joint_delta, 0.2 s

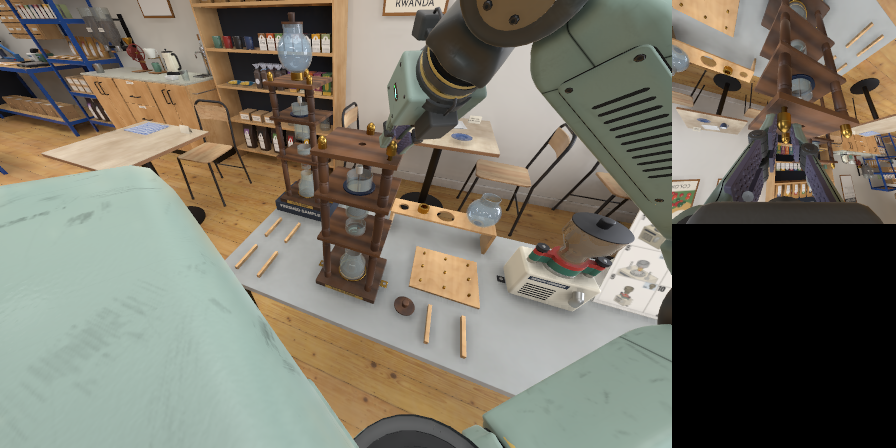R joints 26 105 -34 119 100 -98 -133, 532 270 475, 41 58 -70, -82 57 -1, 17. Torso joints 619. Base. Head 48 42. Camera 212 62 615, 50 55 -67, 74 -67 0

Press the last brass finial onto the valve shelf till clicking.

R512495490515500516502483 B500500500 E499500
